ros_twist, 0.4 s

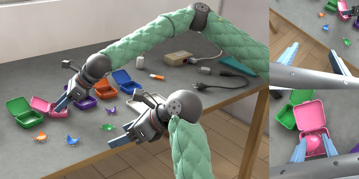R 1010 -189 811, 66 6 -75, 9 -100 0, 39. L 785 120 911, 70 -33 -64, -43 -90 0, 76. Camera 785 921 1472, -3 -89 -46, -100 0 6

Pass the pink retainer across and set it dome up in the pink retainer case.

right_twist: {linear: {x: 0.000, y: 0.001, z: -0.027}, angular: {x: 0.00, y: 0.00, z: 0.00}}
right_gripper: {position: 0.036}
left_twist: {linear: {x: 0.001, y: 0.000, z: -0.001}, angular: {x: 0.00, y: 0.00, z: 0.00}}
left_gripper: {position: 0.076}
